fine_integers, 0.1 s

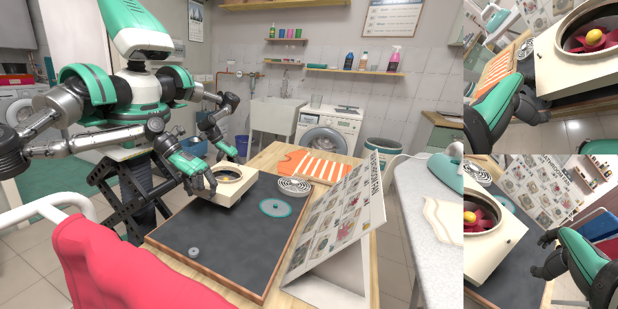R 468 -167 137, 17 1 -99, 97 16 17, 50, tips 14 14 124, 23 79 125, 6 79 126, -10 40 66, -22 39 60. L 385 147 57, 0 0 -100, -96 -26 0, 50, tips 15 -14 124, 24 -79 125, 6 -79 125, -10 -40 66, -22 -39 60. Base. Camera 813 -636 498, -43 82 -38, 87 48 5
46834,-16721,13688,19561,22907,1732,5024,1445,1407,12401,2344,7923,12549,594,7940,12569,-971,4013,6613,-2156,3872,5985,38484,14679,5711,24930,-19041,12,4963,1504,-1420,12428,2355,-7890,12538,618,-7876,12511,-981,-3992,6584,-2160,-3871,5971,0,0,0

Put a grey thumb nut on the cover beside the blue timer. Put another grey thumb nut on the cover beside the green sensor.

48766,-20681,12284,19523,23482,1194,5017,1450,1417,12403,2341,7929,12547,590,7933,12567,-976,4016,6583,-2139,3870,5994,38523,14700,5739,24928,-19044,9,4975,1502,-1467,12428,2361,-7908,12509,623,-7902,12513,-978,-4039,6540,-2139,-3863,5967,5,-6,-2
